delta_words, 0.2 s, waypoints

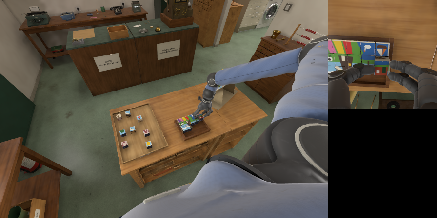R 297 876 648, 0 100 -1, 93 0 37, 32, tips 0 -29 159, 15 26 160, -15 26 160. Base. Head -28 50. Camera 960, 0 77 64, 100 0 0

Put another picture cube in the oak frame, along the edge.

R left 2 down 10 tipaway 0 close 15t500507497i500494498m500494498 B500500500 E500500
